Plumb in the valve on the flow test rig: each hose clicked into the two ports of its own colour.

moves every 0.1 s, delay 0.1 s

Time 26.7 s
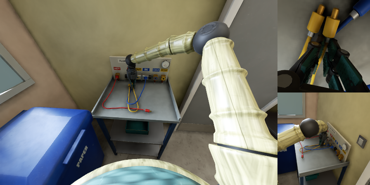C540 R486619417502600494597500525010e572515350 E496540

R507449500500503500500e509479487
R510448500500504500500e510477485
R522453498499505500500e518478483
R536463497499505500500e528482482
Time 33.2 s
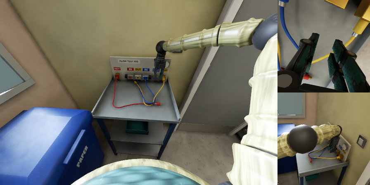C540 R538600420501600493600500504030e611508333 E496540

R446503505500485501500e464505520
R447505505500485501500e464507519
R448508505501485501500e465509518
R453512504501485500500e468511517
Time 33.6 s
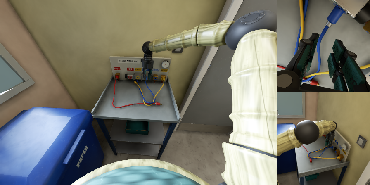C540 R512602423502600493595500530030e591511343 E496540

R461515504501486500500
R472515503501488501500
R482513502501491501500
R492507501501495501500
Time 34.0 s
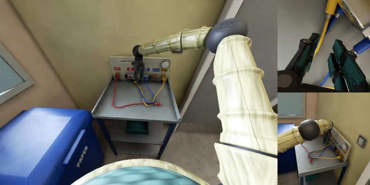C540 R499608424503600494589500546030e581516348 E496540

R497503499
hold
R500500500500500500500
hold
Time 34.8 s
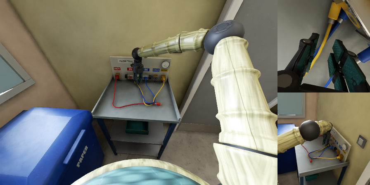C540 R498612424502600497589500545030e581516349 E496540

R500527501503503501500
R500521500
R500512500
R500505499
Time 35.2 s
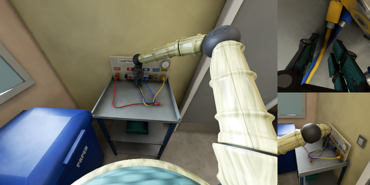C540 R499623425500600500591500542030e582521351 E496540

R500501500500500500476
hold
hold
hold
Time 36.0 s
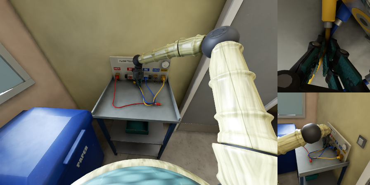C540 R499623424501600500591499542009e581520351 E496540

R499495483500502501500
R498492475500505501500e510486490
R498487472500511500500e508481488
R498483473500518500500e504477486
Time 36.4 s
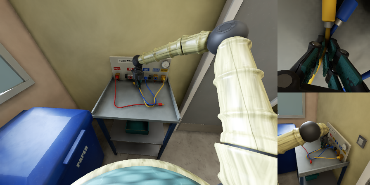C540 R498621416500600500593500537009e583516348 E496540

R498483478500520500500e501477486
R498487485499518500500e500484490
R499492492499512500500
hold
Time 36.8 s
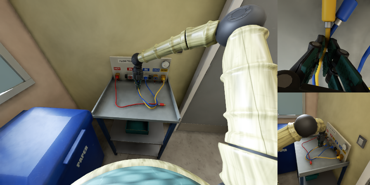C540 R498615408500600500599500511009e584507343 E496540

hold
hold
R500500500500500501500
R500502499
R500507499
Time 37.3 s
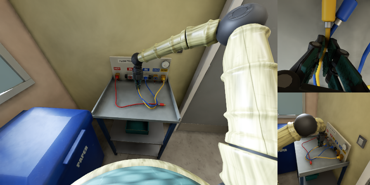C540 R498615408500600500600500509009e584506342 E496540

R500513500
R499519500
R500519499
R500514499
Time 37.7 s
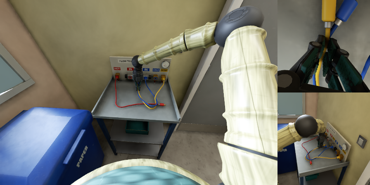C540 R498620408500600500600500509009e583508344 E496540

R499507500500501500527
R499503499
R500503499500500500500
R500500500
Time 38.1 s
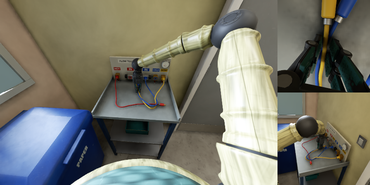C540 R498624408500600500600500508028e582510345 E496540

R500499500e503503501
hold
R500498500
R500492500
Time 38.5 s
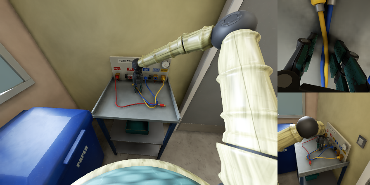C540 R498625408500600500600500509036e583510345 E496540

R500486498
R500482496
R500483495
R500487494
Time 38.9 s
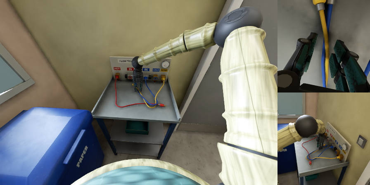C540 R498619407500600500600500509036e583507343 E496540

R500492495
hold
hold
hold
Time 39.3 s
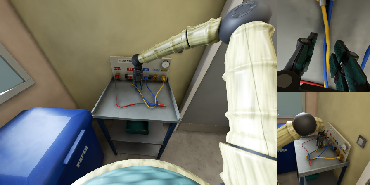C540 R498616405500600500600500509036e584505341 E496540

R501502505504487501492e509507502
R502505509507474502500e516511502
R503512509508472503500e517513503
R502516507507477503500e515514504
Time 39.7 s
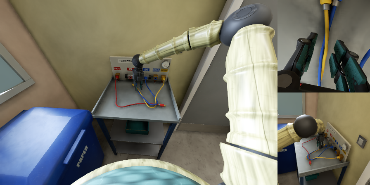C540 R498617408498600506595500532036e589508342 E496540

R500516503504486502500e509511504
R500511501e502506503
R500506499e500503502
R500502499500500500479
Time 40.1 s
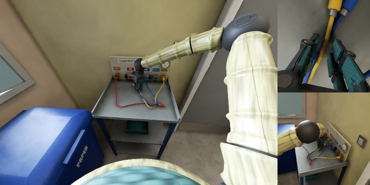C540 R499623409494599510588500548028e591512343 E496540

hold
hold
hold
hold
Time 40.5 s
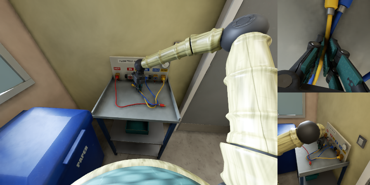C540 R499623409494599510588501548011e592512344 E496540

R499500500500501499496
R499499500
R500494500
R501489499501501500500
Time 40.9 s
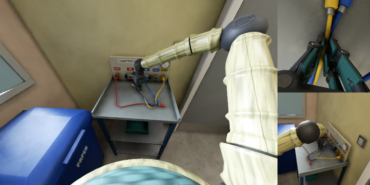C540 R499623409494599510588501548011e591512344 E496540

R502483497501511500500
R503481496500521499500e494480489
R504484494500527498500e490479489
R505491493500527499500
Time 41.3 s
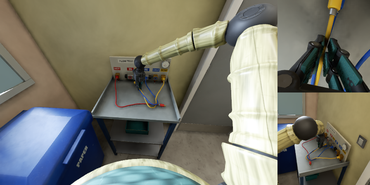C540 R500616408497599511597500523010e590504339 E496540

R503496496501517499504
hold
hold
R500500500
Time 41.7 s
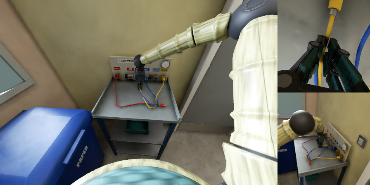C540 R501615406499599512600500508010e588501337 E496540

hold
hold
hold
R498502500498502507500
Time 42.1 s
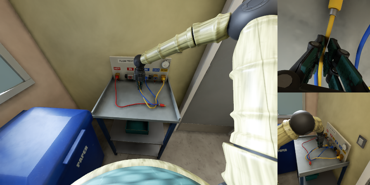C540 R501615406499599512600500509010e588501338 E496540

R496503500496503514500
R498504501496505521500
R498504501498509526500e556535499
R499504499501514527505
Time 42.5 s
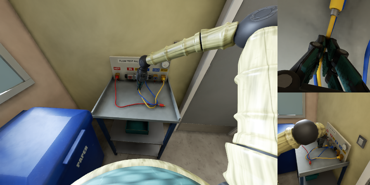C540 R500616407477597508597523502008e598508338 E496540

R501503498502518526500
R502505497503520521500
R502507497503520516500
R501508497501515509500
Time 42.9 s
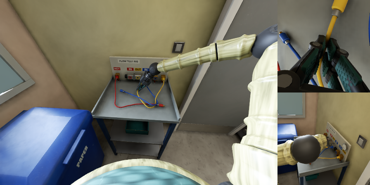C540 R501619406448582523579556477007e617514333 E496540

R501508498499508504500
R500506500498503501500
hold
hold
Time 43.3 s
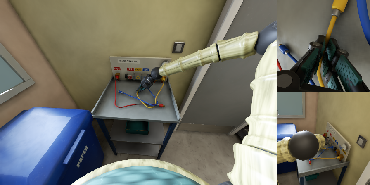C540 R501622406447581525575559470007e615513333 E496540

hold
hold
hold
R499500500498497496500
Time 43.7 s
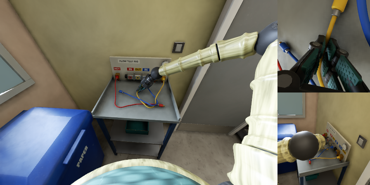C540 R501622406447581525575559470007e616512333 E496540

R498499501496492491500
R496499502495485485500e489513514
R495500503494479481500
R494502502495476477500
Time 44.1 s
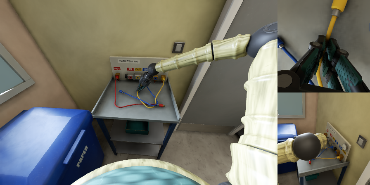C540 R500621407461592510590540484007e610517338 E496540

R493503501496474476500
R492504501499476477500
R494505501500480480500e453492512
R497505500501486485500e467495508
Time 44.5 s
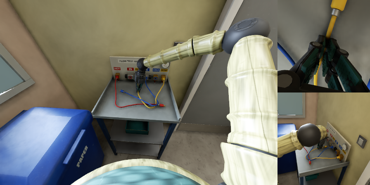C540 R497623407491600499598509517007e590514345 E496540

R498504500501491491528
R499502499501495496500
hold
R499500500
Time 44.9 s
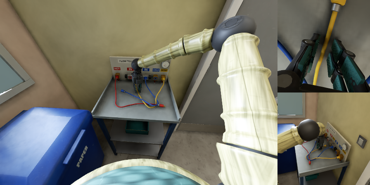C540 R497624407500600500597500526035e585513346 E496540

R499500501
R498500505
R497500511501500500500
R495500517503500501500
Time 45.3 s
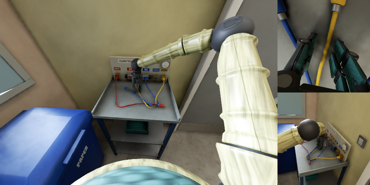C540 R496624410500600501597500525036e583514347 E496540

R494501521503500501500
R494500518503500501500
R495500513e496505503
R498499506502500500500e499503502
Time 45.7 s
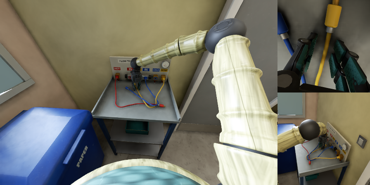C540 R494625417499600504597500526036e581516348 E496540

hold
R500500500
hold
hold
R499500502500497500500
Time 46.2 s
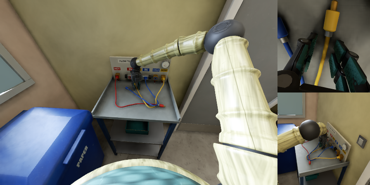C540 R494625418499600505597500525036e581516349 E496540

R499500505500493500500
R499500507500492500500
R500500506501492500464
R500500503
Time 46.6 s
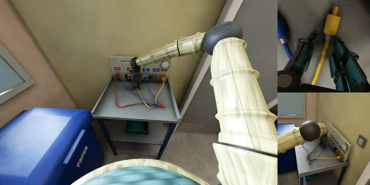C540 R493625420498600505594500534036e581518350 E496540

hold
hold
hold
R500496499
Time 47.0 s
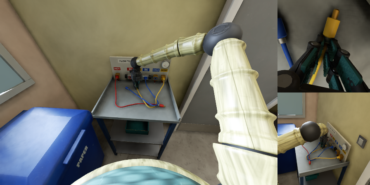C540 R493625420498600506593500537011e581518350 E496540

R501491497500501500500
R502483496500508500500
R503478495499518500500e501485491
R504477497499527500500e497482490
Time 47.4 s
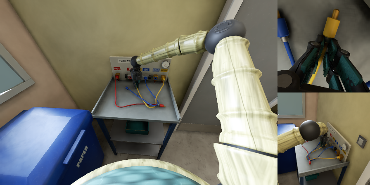C540 R494621419498600506595500532011e581515348 E496540

R505480500499531500500e493481491
R505486504499521499500e494488494
R503493506500508499500
R502498504
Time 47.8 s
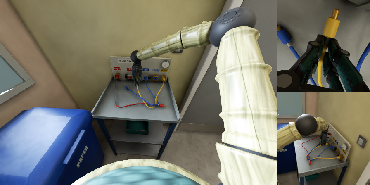C540 R496613419500600505600500495011e580508345 E496540

hold
hold
hold
R499499503499500500500
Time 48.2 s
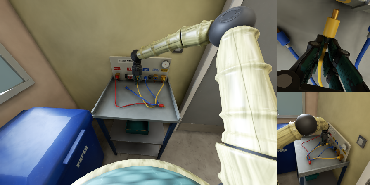C540 R496612420501600505600500494011e579508344 E496540

R499498506
R499498507
R499500507
R499502507
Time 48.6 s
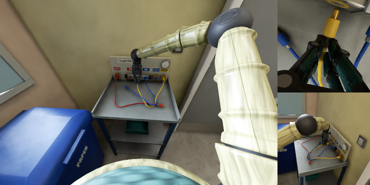C540 R496611422501600504600500494011e578509345 E496540

R500503507
R500501508
R501499511
R501499516
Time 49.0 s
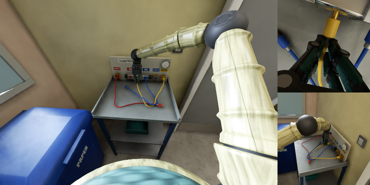C540 R496612425501600504600499494011e577510347 E496540

R501500520e498510506
R502500522
R502501522
R502500521
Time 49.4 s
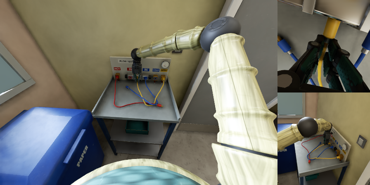C540 R496612429501600501600499494011e575515350 E496540

R502500518
R502500512
R501500506505500501500
R501500502
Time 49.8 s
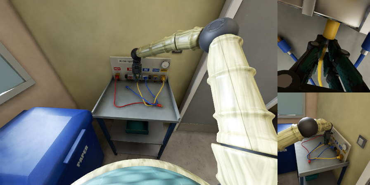C540 R496612429501600500600499494011e575514350 E496540

R501499500
R500499499
hold
hold
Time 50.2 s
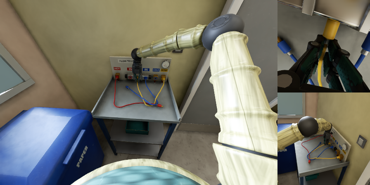C540 R496612428500600503600500494011e576512347 E496540

R500499500501500500527
hold
hold
hold
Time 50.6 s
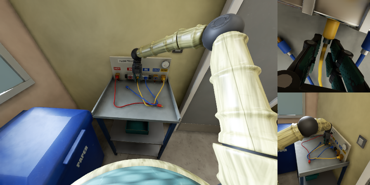C540 R496612428500600504600500494039e576512347 E496540

R500497498
R500492497
R499485494
R497478490e505489492
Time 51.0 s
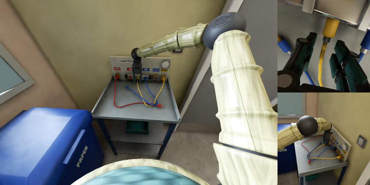C540 R496610427500600504600500494038e577510346 E496540

R492476485500496500500e505488492
R486481480500491500500e501489493
R479493479500482500500e499496498
R475508480500470500500e499508505
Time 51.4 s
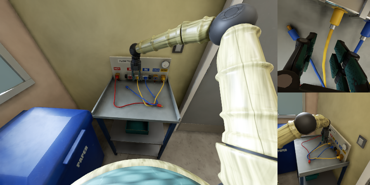C540 R493602421500600505600500500038e578506343 E496540

R476517483500463500500e500516510
R480519486500460501500e503520511
R485515490500465501500e504518510
R491510493500475501500e503513507
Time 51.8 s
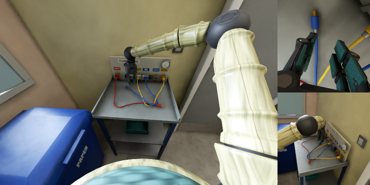C540 R483607413498600504587500549038e578511346 E496540

R495506496500485500500e502508504
hold
hold
hold
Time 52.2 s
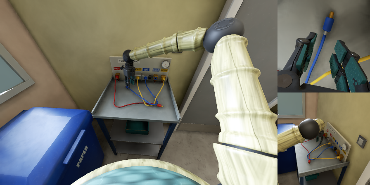C540 R481610411497600504571500570038e579515348 E496540

R499507500499500500500
R499514500499500499500
R499522500499501499500
R499525500499501499500
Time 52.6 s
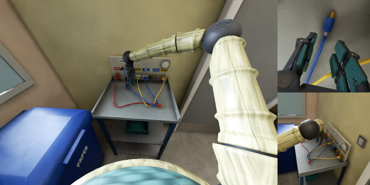C540 R480614411497600503572500570038e577517350 E496540

R500524499e496513507
R500520499
R500512499
R499504500500500500462
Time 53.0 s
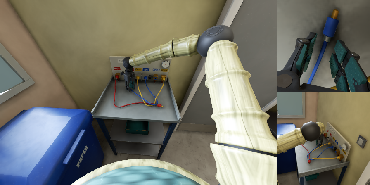C540 R480624411498600502572500569038e576521352 E496540

hold
hold
R500500500
hold
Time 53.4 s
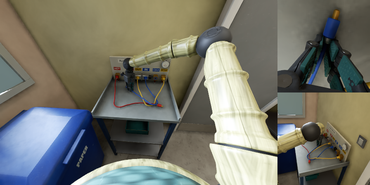C540 R480624411498600502572500569012e576521352 E496540

hold
R500499500
R501493499
R502484498
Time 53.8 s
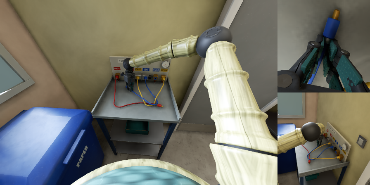C540 R480624411498600502572500569011e576521352 E496540

R505470495500502500500e510485491
R511461490500504500500e516479487
R521462482500509500500e525473480
R531469473500513500500e532472475
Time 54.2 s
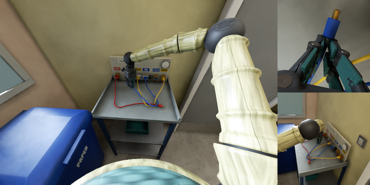C540 R484611408498600503575500566011e580515348 E496540

R538482467500515500500e538476473
R542494464499516500500e539480473
R544501463499517500500e539483472
R545503465499517500500e538486472
